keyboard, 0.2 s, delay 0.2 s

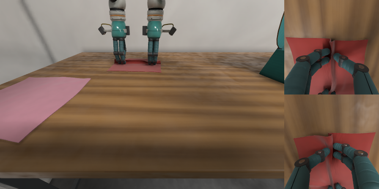R 47 124 452, 0 100 1, -10 1 -100, 7, tips 0 -12 145, 12 12 146, -12 11 146. L -94 124 465, -1 100 0, 9 0 100, 8, tips 0 13 145, 12 -12 147, -12 -12 147. Base. Head 0 35. Camera 941, 0 57 82, 100 0 0

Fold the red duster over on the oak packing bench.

R> x7 thumb 0 2 0 index 0 -2 0 middle 0 -1 0 L> x8 thumb 0 -3 0 index 0 3 0 middle 0 3 0
